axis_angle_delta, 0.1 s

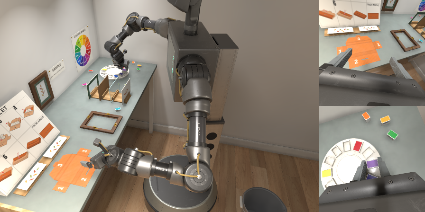R 409 -621 53, -17 -56 -81, -95 30 0, 33. L 497 342 141, 61 -58 -54, -70 -72 -2, 110. Base. Camera 288 1065 961, -8 -79 -61, -100 8 3

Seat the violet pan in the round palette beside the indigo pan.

right position: 0.0 0.0 -0.8; rotation: -0.37 -0.93 0.06 0.4; gripper: 2.7
left position: 0.0 0.0 0.0
